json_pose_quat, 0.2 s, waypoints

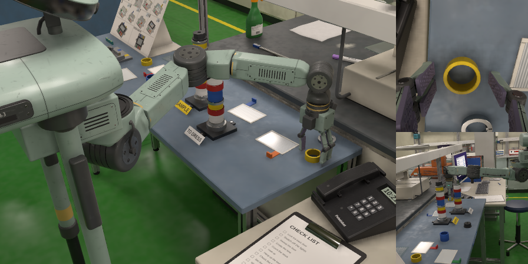R 805 -106 28, 0 0 -100, -15 99 0, 72. Base. Camera -77 -907 843, 44 72 -53, 84 -55 -6
{"arm": {"position": [0.805, -0.106, 0.028], "rotation": [0.001, -0.076, 0.997, -0.001], "gripper": 0.072}, "base": [0.000, 0.000, 0.000]}

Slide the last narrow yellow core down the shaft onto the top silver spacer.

{"arm": {"position": [0.805, -0.107, 0.027], "gripper": 0.046}}
